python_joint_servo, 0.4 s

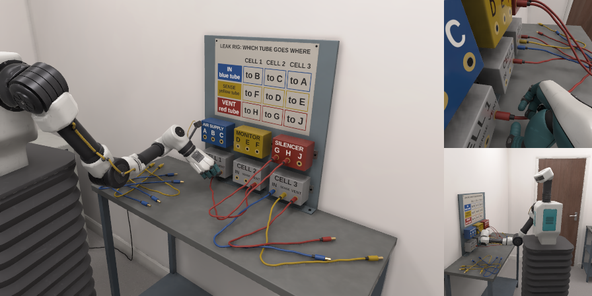R joints 26 4 68 -38 -80 128, 562 -393 68, 56 -14 -82, -39 -91 -11, 11, tips 18 29 106, 17 66 108, 6 44 78, -10 40 66, -22 39 60. Torso joints 442. Base. Camera -539 -893 636, 86 36 -36, 39 -92 1
arm.servo_j([0.450, 0.074, 1.193, -0.664, -1.388, 2.228])
arm.gripper.move(0.011)
arm.move_thumb(0.018, 0.029, 0.106)
arm.move_index(0.017, 0.066, 0.108)
arm.move_middle(0.006, 0.044, 0.078)
arm.move_ring(-0.010, 0.040, 0.066)
arm.move_little(-0.022, 0.039, 0.060)
torso.move(0.442)
base.move(0.000, 0.000, 0.000)

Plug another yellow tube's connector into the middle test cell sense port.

arm.servo_j([0.265, 0.101, 1.473, -0.558, -1.276, 1.939])
arm.gripper.move(0.012)
arm.move_thumb(0.018, 0.028, 0.107)
arm.move_middle(0.006, 0.044, 0.075)
arm.move_little(-0.021, 0.039, 0.059)
